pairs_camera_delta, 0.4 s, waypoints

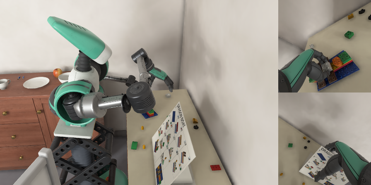R 109 -22 1284, 2 87 50, 100 -3 1, 96, tips 15 -12 123, 21 106 124, 4 106 125, -13 107 122, -28 104 102. L 48 77 1702, 2 87 50, -90 23 -37, 25, tips 15 -26 124, 24 -66 125, 5 -66 125, -10 -43 56, -22 -42 51. Base. Camera 1700, -2 -87 -50

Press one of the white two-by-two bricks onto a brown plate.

R: position x=+0 y=+1 z=+0 rotation rx=+0.2 ry=+0.1 rz=-0.1 | L: position x=+0 y=-1 z=+0 rotation rx=-0.1 ry=-0.3 rz=+0.4 grip=+3 thumb thumb_x=+0 thumb_y=+1 thumb_z=+0 index index_x=+0 index_y=-1 index_z=+0 middle middle_x=+0 middle_y=-1 middle_z=+0 ring ring_x=+0 ring_y=+0 ring_z=+0 little little_x=+1 little_y=+1 little_z=+1 | base forward=+0 left=+0 turn_left=+0.1
